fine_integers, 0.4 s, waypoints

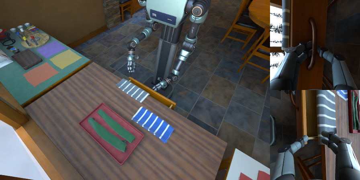R 392 -95 842, 52 44 -73, 81 0 58, 35, tips 0 -27 145, 12 25 146, -12 25 147. L 363 144 690, 85 -37 -37, -40 0 -91, 0, tips 0 9 143, 12 -11 146, -12 -5 144. Base. Camera 1106 500 1724, -49 -38 -78, -62 79 0
39188,-9510,84193,18339,21416,11005,3508,0,-2699,14517,1151,2507,14649,-1151,2530,14652,36267,14417,68981,-13740,17670,-13271,0,0,899,14337,1152,-1085,14554,-1151,-454,14383,0,0,0

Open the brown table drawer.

39119,-9542,84233,18330,21407,11024,3502,0,-2657,14575,1151,2518,14643,-1151,2529,14646,28551,14260,69089,-13701,17712,-13183,0,0,-1106,13190,1152,821,13566,-1151,310,14020,0,-3,0
